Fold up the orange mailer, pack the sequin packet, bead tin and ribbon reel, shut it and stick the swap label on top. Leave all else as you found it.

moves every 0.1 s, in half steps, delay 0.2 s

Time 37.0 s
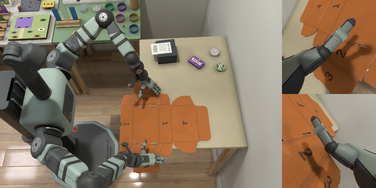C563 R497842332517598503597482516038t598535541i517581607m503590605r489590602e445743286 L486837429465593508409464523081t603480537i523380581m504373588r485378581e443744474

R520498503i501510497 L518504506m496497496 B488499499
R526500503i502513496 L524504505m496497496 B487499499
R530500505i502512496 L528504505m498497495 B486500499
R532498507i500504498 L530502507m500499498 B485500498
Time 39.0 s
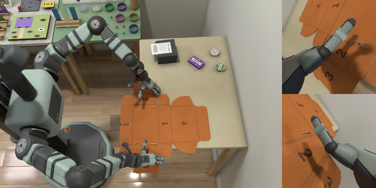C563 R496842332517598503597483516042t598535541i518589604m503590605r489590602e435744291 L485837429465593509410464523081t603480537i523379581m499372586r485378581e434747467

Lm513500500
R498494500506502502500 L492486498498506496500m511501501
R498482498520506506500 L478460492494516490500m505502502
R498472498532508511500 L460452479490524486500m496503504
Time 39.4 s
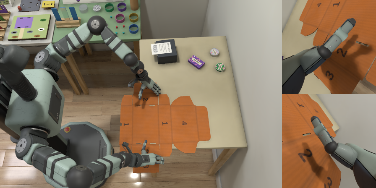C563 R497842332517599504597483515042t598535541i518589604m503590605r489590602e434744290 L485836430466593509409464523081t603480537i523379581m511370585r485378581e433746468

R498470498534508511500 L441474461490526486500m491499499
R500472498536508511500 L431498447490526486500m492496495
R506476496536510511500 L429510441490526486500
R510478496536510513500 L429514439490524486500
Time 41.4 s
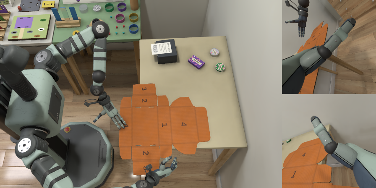C563 R514824332505528596594532486042t598535541i518589604m503590605r489590602e427767274 L443847390503600496435506576081t603480537i523379581m504367581r485378581e435761471

R526490498536508511500 L504536502m500502503r500501502
R524492496534508513500 L504528502r500502503e500530504
R524492496534510513500 L504522500r500503504e502526504
R520494516528504509500 L502516500m500501501r500501501
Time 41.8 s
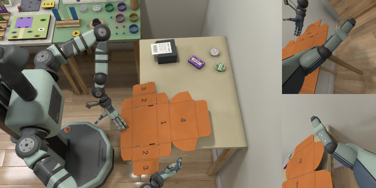C563 R520822332508507599590542490042t598535541i518589604m503590605r489590602e429776276 L444853391503600496435505576081t603480537i523379581m504369583r485378581e435768472

R511502556516492504500 Lr499497495
R504506592504482502500 Lm500501501
R500510608500476500500 Lm500501501
R500508588500480500500 L500484496498494498500r499496494
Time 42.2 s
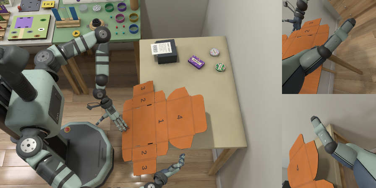C563 R523822342504494600588547499042t598535541i518589604m503590605r489590602e434782283 L444855390503600496435506576081t603480537i523379581m504370585r485378582e435770472

R499504548500490500500 L500452482496484494500r499496494
R498498512 L511432466494478492500r499496494
L529432453492474490500
L551450447490472488500r500499499
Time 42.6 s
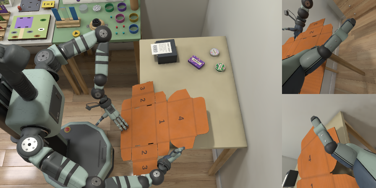C563 R522823353495494600588547507042t598535541i518589604m503590605r489590602e438785290 L446846386508599493427511567081t603480537i523379581m504371585r484375578e438764467

L571472445490472488500r500500501
L581494449490472490500r501501501e523506430
L583510457492474492500r501502502e519530448
L570524479494480492500r501502503e510536474
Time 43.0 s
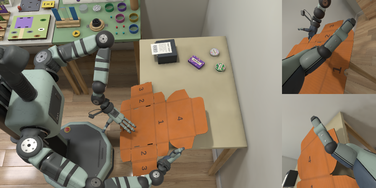C563 R523823353495494600588547507042t598535541i518589604m503590605r489590602e438785290 L460841376517598490418520553081t603480537i523379581m504371585r485376579e444758450

L550538511r500502502
L531544533498496498500
L519540536
L513534532m496503503r499502502
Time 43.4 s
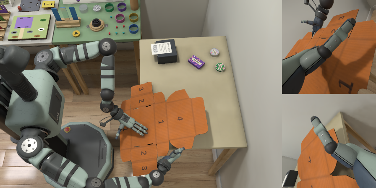C563 R522823353495494600588547507042t598535541i518589604m503590605r489590602e438785290 L471848376521597489414524545081t603480537i523379581m506369583r486377580e445764449

L509532528m492507508r496505506
L508530524502498504500i498502503m488511512r493508509
Li496505506m488512513r491508509
Ri501499501 Li496508509m488513513r491509509
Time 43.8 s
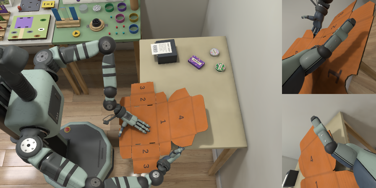C563 R522823353495494600588547507042t598535541i517590604m503590605r489590602e438785290 L474852379524596488415527545081t603480537i523377578m505367581r486376578e444766452

Ri501498501 Li498510510m490513512r493509510
Ri502496501 Li501511511m493513512r497510510
R492488506500494494500i502495502 Li504511511m497513512r501510510
R480470512498484486500i502494502 Li506510509m501511511r504505506
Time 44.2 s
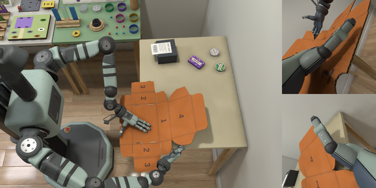C563 R522823353495494600588547507042t598535541i518590604m503590605r489590602e438785290 L475851379526596487415529545081t603480537i520380582m499371585r481379583e444766452

R468456515498476480500i501493502 Li507509508m505510510r507503503
R458452517498474476500 Li508507506m507508509r508500500
R450456513501476472500i500493502 Li506505505m507508508r507496494
R446464505501478468500i499493502 Li503504504m504508508r503495494
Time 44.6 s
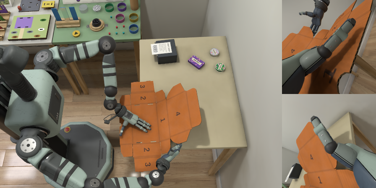C563 R516816355481496598591536519041t598535541i519587605m503590605r489590602e437782288 L475851380527595487415530543081t603480537i525381583m505371586r487379583e444766453

R442472499499484466500i498493502 Li498503504m500509509r498496494
R438480499499492466500i498493502 Li493504505m495510511r493496494
R432486499497496466500i498496501 Li489504504m492511511r488497494
R426490501495500466500i500501500e465474455 Li488503502m491512512r488497494
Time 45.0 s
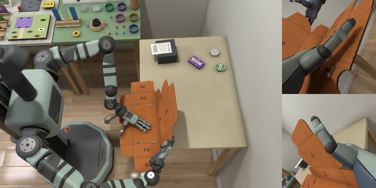C563 R504810355470502596595515529039t598535541i516583606m503590605r489590602e434777282 L475852380526596487414529543081t603480537i525378580m506369583r488375579e444766453

R422498507491504468500i502507498 Li490502501m492511511r498500499
R418510513482508474500i505513496 Li494505504m496513512r504501502
R422520519476508478500i507512495 Li501507507m499512513r507504506
R436528519476508482500i506511495 Li507509510m503512513r504504505
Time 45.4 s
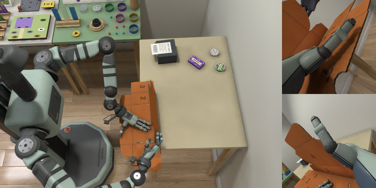C563 R487811355477517596597493525043t598535541i519591604m503590605r489592602e426770272 L474852379525596487415528544081t603480537i516378578m500369582r482375577e444766452

R450532517478506488500i500501499r500497501 Li511506508m506512513
R464528513482504492500i497496502r500495502 Li511505506m507512513r502504505
R476520510488502496500i496493503r499493502 Li511506506m506512512r501506507
Rr499493502 Li509508507r501507508
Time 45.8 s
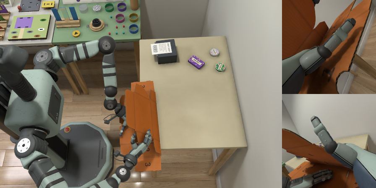C563 R478817357484533593597487521044t598535541i520593603m503590605r490591602e422766269 L475851380526596487414529543081t603480537i524379580m506369584r486377580e444766453

R508496500504498502500r499494501 Li506508508m500509510r498508509
R530478493514494508500r499496501 Li500508508m496509509r496508508
R548466489522492512500i499499500r500499500 Li495506507m493508508r494508508
R556464487526490516500r500504499 Li491503503m490505505r493507506
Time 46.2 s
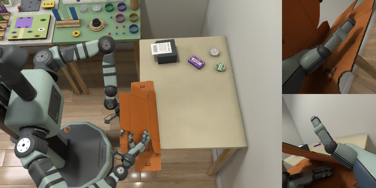C563 R481815357480527594597489523042t598535541i518590604m503590605r489586603e422766269 L475851380526596487414529542081t603480537i527380582m506370585r486378582e444766453

R562474487524490518500r501507498 Li489502501m490506505r494505504
R578488487520490520500r502509497 Li491500499m492507506r496504503
R586506492514494520500i500499501 Li494502501m496507507r501505505
R586524494506500518500i500493502r500499500 Li500503503m501510510r506506506
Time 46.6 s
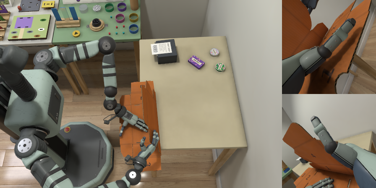C563 R495810354471509595596498529042t598535541i517589604m503590605r490594601e428772275 L474852379526596487415529544081t603480537i517378579m499369582r480377580e444766452

R582536493498504514500r499496502 Li506505506m506511512r510507508
R582542493496506512500i500498501r499495502 Li511507508m508510511r512507508
R568538495496506510500i500502500 Li510507508m508509510r512505506
R536522497498504506500i500504499 Li510508508r509505506
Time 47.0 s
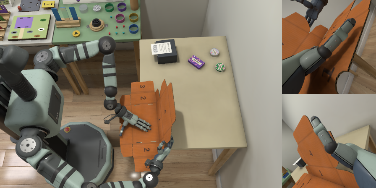C563 R512818353471507596596509528040t598535541i517584606m503590605r490591602e437785288 L475851381526596487415529543081t603480537i524379580m506370583r488378581e444766453

R510504496i500504499 Li505508508m500510510r503506507
R498498496500502500500 Li500509509m494511512r497507508
Li494507508m489512512r490503503
Li491506506m488513512r488499497
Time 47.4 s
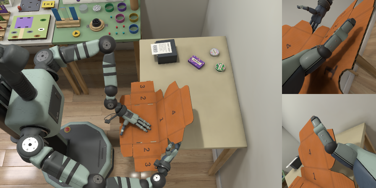C563 R515819353472507596596510527041t598535541i518588605m503590605r490591602e438790293 L475851381526596487414529542081t603480537i527380582m509370584r490378582e444766453

L496522506506508510500i490504504m488512511r488497494
L508522512506512510500i494502501m490512510r490498494
L514520514506514510500i499502502m494512511r498500499
L510520512i504502502m499512512r506502503
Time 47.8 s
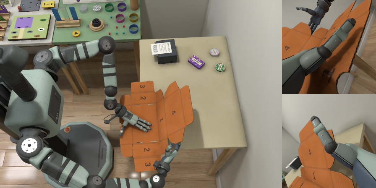C563 R515819352473507596596510527042t598535541i518589604m503590605r490591602e438790293 L475851380526596486416529546081t603480537i517379581m499370584r477376577e444765453

Li510504504m505512513r509502505
Li511505505m509512512
Li510507507m511513513r507503504
R502496480t494488520i500494501m500497500r500496500 Li509508508m510513512r508504506
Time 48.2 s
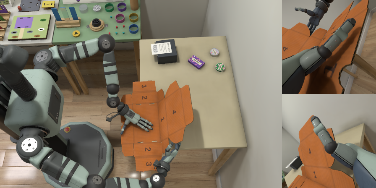C563 R515819353473507596596510527042t598535541i518589604m503590605r490591602e438790293 L477852382526596485417529548081t603480537i524379580m504370584r484377580e443765454

R507492438t479476541i500491501m500493500r500493500 Li506508508m507513512r507506506
R504488408498498498500t457471552i500489501m500490500r500490500 Li501507507m502513512r504506507
R494486404496496494500t435478545i500490500m500489500r500490500 Li495506507m496513512r500506507
R485482426490488486500t432490526i500495500m500490500r500490500 Li489505506m492512511r496506506
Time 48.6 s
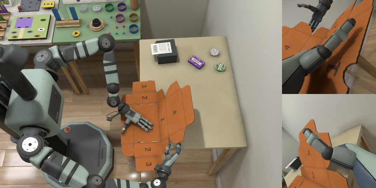C563 R516818343472508596596510527056t580514578i517581605m503584605r490584602e437792293 L478851382526595485417530547081t603480537i528380582m509371585r489378582e443765455

R479482460480478474500i500496500m500495500r500495500 Li488505505m489511511r493504503
R472482487475472466500t477499502m500496500r500496500 L492514502i488504503m489510509r493497495
R466482501471470461500t493499500 L494500506i492503502m493509509r497496494
R462484505471468461500t498500500 L496490508i497501501m498508508r502495494
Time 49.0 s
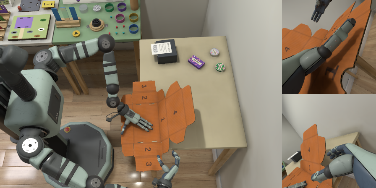C563 R512815332463524590592498539058t514503605i517574605m503575605r490575602e438791293 L477851381526595485418530548081t603480537i518381583m499372586r481380583e443765454

R458480509471468459500t499502500 L496492506i506499499m504507507r505495494
R454478511471468459500t500499500 L478494506500502504500i510497497m510503503r504497496
R452478511471468459500t500506500i500496500m500498500 L442490507496508496500m512499498r502501501e492508526
R456482511471470461500t500499500i500499500m500499500 L416490510492512492500i503499499m512497495r501503504e487518538
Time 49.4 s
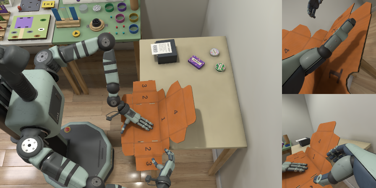C563 R503812332456557569576482563058t513503605i517573605m503573605r490574602e438783290 L475849381523596486418527550081t603480537i521380582m503375590r484375578e443762455

R460486515473472463500t500501500e510446508 L408496514490512490500m504495494r501503504e483554552
R464490521477472468500t500500499i500502500m500501500e512442516 L414504516490512490500m496497497e475590564
R469494527479476472500e515436528 L426508517490510490500m493499500r500501501e463606557
R473498534480478476500t500501500e515420540 L434508515492508490500m494500501e465602541
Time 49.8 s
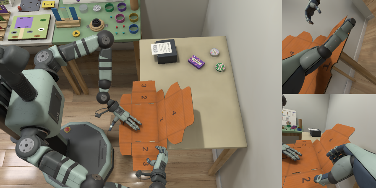C563 R497811333460576551559478578055t513505605i517572605m503572605r490574602e440771291 L459848383528594478424535554081t603480537i523380581m510371585r485378581e439771466

R475500534482480478500e509414548 L438508513492506490500
R481508552479478472500e509408568 L428508511492510490500
R491516580475474466500e504412592 L416510512490512486500
R494522600471472461500e500422606 L426534511488512482500e429598527
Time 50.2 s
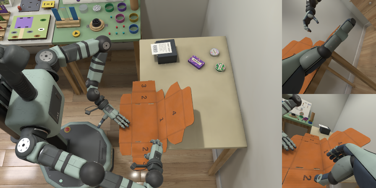C563 R493811340469589534541480589055t513505605i517573605m503573605r490574602e443752302 L445849385532590471430543557081t603480537i523380582m504371586r485378582e431792472

R494524604469470459500 L448568505486512482500e440580513
R494526602469468459500 L492580496488512484500e478540496
R496530596471468459500 L538568489490510488500
R497548576479476470500 L578538487494506494500
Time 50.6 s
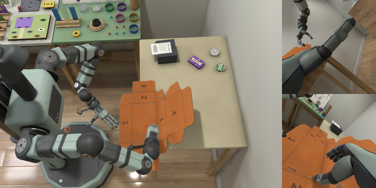C563 R493816360491599510517492598055t513505605i517573605m503573605r490574602e442738327 L436860386539583460440556558081t603480536i523380582m504371586r485378582e420808475

R497568550486486480500 L596506492
R498574524494494490500 L574490497
R496568508 L534492499
R496552500500500500500 L504498498
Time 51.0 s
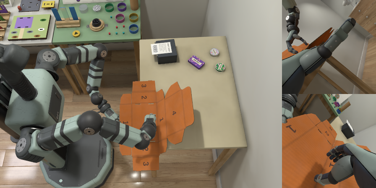C563 R494829372507600498504501600055t513505605i517573605m503573605r490574602e441741342 L452864385541581457444559558081t603480536i523380582m504371586r485378582e427802472

R496540498
R498528498500500500500
R498522498
R498512498
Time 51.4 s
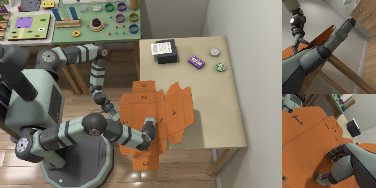C563 R493838372507600498504502600055t513505605i517573605m503573605r490574602e443747342 L453864385540581457443559558081t603480536i523380582m504371586r485378582e427801472

hold
hold
hold
hold
Ri501500500
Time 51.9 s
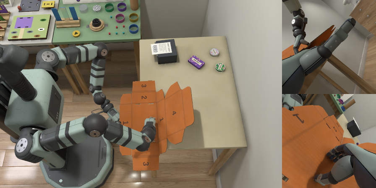C563 R493839372507600499504501600055t513505605i518573605m503573605r490574602e444748342 L453864384540581457444559558081t603480536i523380582m504371586r485378582e427801471

L500500498
R498510498
Rt500500499
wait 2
R494516498 L468474493500504500500
R490520498t500500501i500501501 L440448489502506500500
Ri500501501 L446432489510502508500
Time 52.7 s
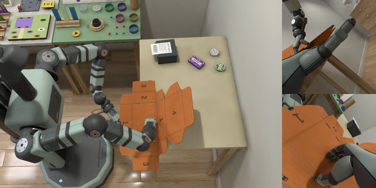C563 R493839372507600500504500600055t513505604i518573605m503573605r490574602e444748342 L453864384540581457444559558081t603480537i523380582m504371586r485378582e427801472

Rt500501501 L474428490518496516500
L498428490520490520500r501498497e530428503
Rt501501500 L510434490520486520500m500499497r502494493e536414491
Ri502502500 L518448490516486516500m500496494r502491489
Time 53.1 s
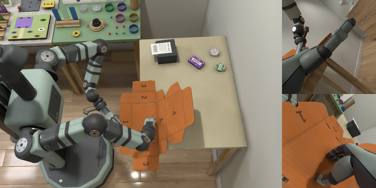C563 R493838372508600500504500600055t512505605i517572605m503573605r490574602e444748342 L443851383533587464439549563081t603480536i523380582m504372587r485382586e430792474

Rt502501500 L520462488512486512500r501489487
Ri502502500 L520472490508486510500m499495494r499489487e533402465
L522476490508486508500m499497497r496490487e527400452
L524482494508484508500m499501502r492493489e523410442
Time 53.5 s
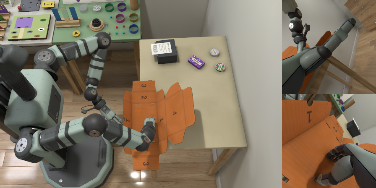C563 R493839372508600500504500600055t512505604i517573605m503573605r490574602e444748342 L445843381525594477428534561081t603480536i523380582m504369583r489380584e438773468

Ri502502501 L528486497506484508500m500503505r489497494e521418430
Ri503502501 L530488499506482508500r488498494e517432422
Rt502500501 L536490501508480510500m501502503r488501499
L546492501512478516500m501501501r490503503
